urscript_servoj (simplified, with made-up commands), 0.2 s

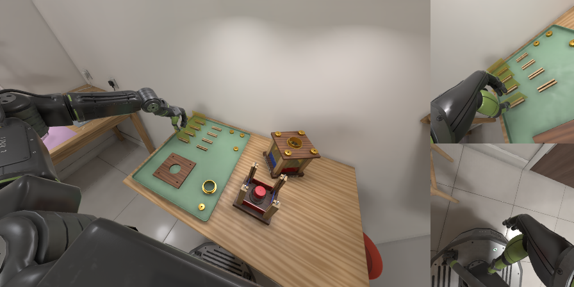R joints -35 14 -4 41 -93 8 -133, -63 -311 445, 37 52 -77, -37 -67 -64, 96, tips 15 -12 123, 21 106 124, 4 106 125, -13 107 122, -28 104 102. L joints 103 67 -118 98 74 -41 31, 536 353 962, -1 0 -100, -99 15 1, 20, tips 15 -30 125, 23 -64 125, 6 -65 125, -10 -40 66, -21 -39 60. Torso joints 456. Base. Head 19 48. Camera 94 26 1424, 63 22 -74, 32 -95 0
right: servoj([-0.6159, 0.2383, -0.0737, 0.7214, -1.6254, 0.1472, -2.3229])
right: rq_move(0)
right: set_thumb([0.015, -0.012, 0.123])
right: set_index([0.021, 0.106, 0.124])
right: set_middle([0.004, 0.106, 0.125])
right: set_ring([-0.013, 0.107, 0.122])
right: set_little([-0.028, 0.104, 0.102])
left: servoj([1.8023, 1.1627, -2.0555, 1.7039, 1.2991, -0.7089, 0.5496])
left: rq_move(202)
left: set_thumb([0.015, -0.030, 0.125])
left: set_index([0.023, -0.064, 0.125])
left: set_middle([0.006, -0.065, 0.125])
left: set_ring([-0.010, -0.040, 0.066])
left: set_little([-0.021, -0.039, 0.060])
set_torso([0.456])
set_base([0.000, 0.000, 0.0000])
set_head([0.3286, 0.8371])

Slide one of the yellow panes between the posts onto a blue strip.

left: servoj([1.8001, 1.1593, -2.0549, 1.7085, 1.2906, -0.7099, 0.5617])
left: set_index([0.024, -0.064, 0.125])
left: set_middle([0.006, -0.064, 0.125])
left: set_little([-0.022, -0.039, 0.060])
